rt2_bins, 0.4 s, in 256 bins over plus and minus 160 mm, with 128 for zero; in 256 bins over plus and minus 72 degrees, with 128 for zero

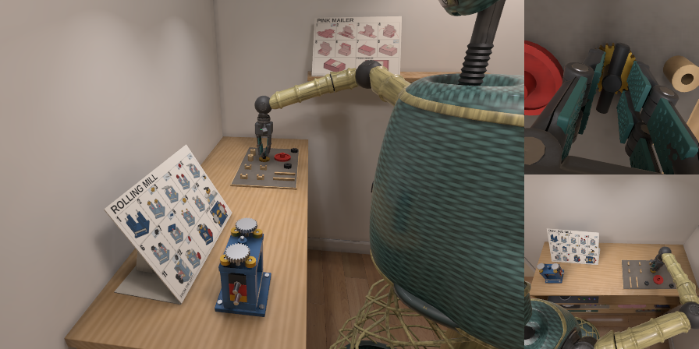R 843 -418 62, 0 0 -100, 94 34 0, 24. Base. Camera 43 771 624, 51 -74 -44, -83 -56 -1

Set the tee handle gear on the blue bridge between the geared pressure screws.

0 127 128 120 128 128 128 200 128 128 128
